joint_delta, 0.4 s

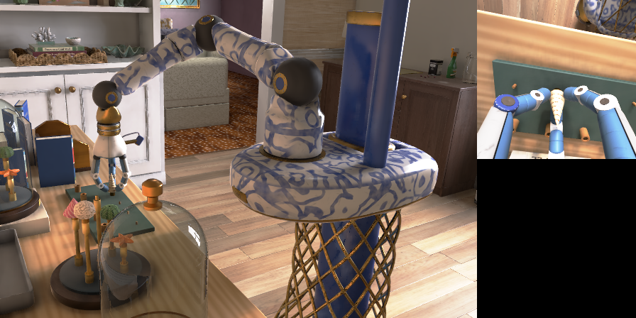R joints -95 -73 -120 96 -74 59 -68, 404 -349 42, 0 0 -100, 34 94 0, 21, tips 0 -18 147, 17 10 147, -16 9 147. Torso joints 586. Base. Camera 731 856 547, -49 -81 -33, -86 51 4

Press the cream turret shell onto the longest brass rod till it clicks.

R500500500500500500500482t500509496i489494495m511493495 B500500500
